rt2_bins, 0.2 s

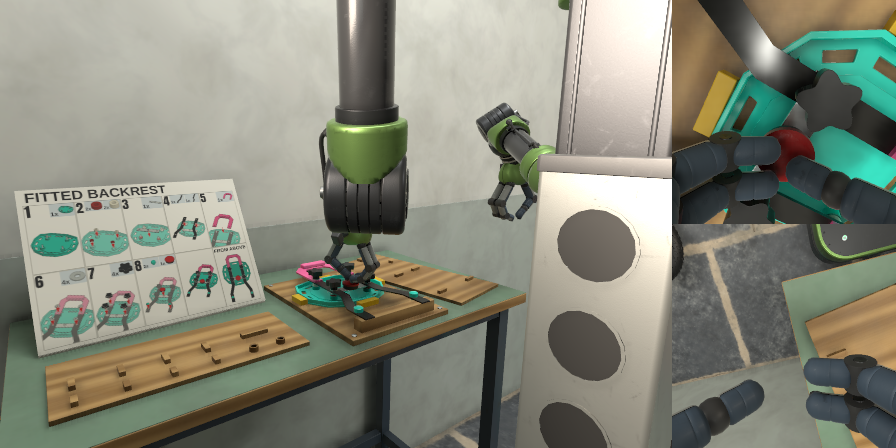R 307 -426 167, 0 0 -100, 15 99 0, 23, tips 0 -20 129, 12 20 131, -12 20 131. L 437 -35 50, 0 0 -100, 91 41 0, 3, tips 0 10 128, 12 -11 129, -12 -10 129. Base. Camera -286 511 355, 81 -56 -19, -57 -82 0

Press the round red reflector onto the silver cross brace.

0 129 128 128 128 128 128 208 128 128 128 128 128 128 128 128 128 116 143 154 128 128 128 128 128 151 137 128 105 138 128 106 138 128 128 128
